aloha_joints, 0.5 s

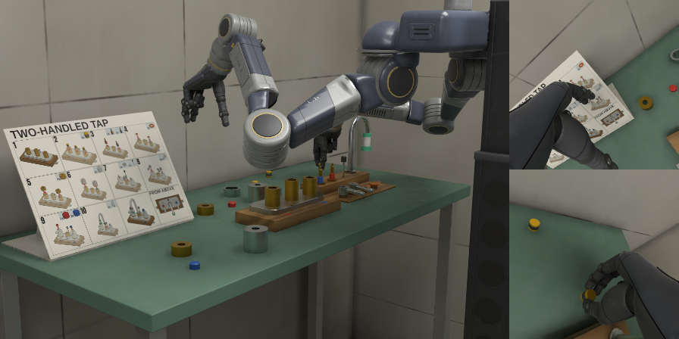R joints 42 60 -79 85 23 -88 76, 584 -261 60, 0 0 -100, 78 -63 0, 12, tips 15 34 124, 23 61 126, 6 60 126, -10 40 62, -21 40 56. L joints 64 72 -49 104 61 -98 20, 488 336 266, 0 0 -100, -100 0 0, 96, tips 15 12 123, 24 -105 124, 6 -106 125, -10 -40 66, -21 -39 60. Torso joints 573. Base. Camera -679 1492 487, 65 -73 -20, -75 -66 0
[1.125, 1.256, -0.861, 1.811, 1.073, -1.718, 0.357, 1.00, 0.015, 0.012, 0.123, 0.024, -0.105, 0.124, 0.006, -0.106, 0.125, -0.010, -0.040, 0.066, -0.021, -0.039, 0.060, 0.731, 1.056, -1.382, 1.481, 0.405, -1.529, 1.318, 0.12, 0.015, 0.034, 0.124, 0.023, 0.061, 0.126, 0.006, 0.060, 0.126, -0.010, 0.040, 0.062, -0.021, 0.040, 0.056, 0.573, 0.000, 0.000, 0.000]

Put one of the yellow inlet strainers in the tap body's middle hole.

[1.124, 1.257, -0.861, 1.810, 1.073, -1.718, 0.357, 1.00, 0.015, 0.012, 0.123, 0.023, -0.106, 0.124, 0.006, -0.106, 0.125, -0.010, -0.040, 0.066, -0.021, -0.039, 0.060, 0.685, 1.095, -1.399, 1.755, 0.507, -1.584, 1.194, 0.00, 0.016, 0.047, 0.120, 0.022, 0.054, 0.123, 0.006, 0.053, 0.123, -0.010, 0.040, 0.058, -0.021, 0.041, 0.052, 0.573, 0.000, 0.000, 0.000]
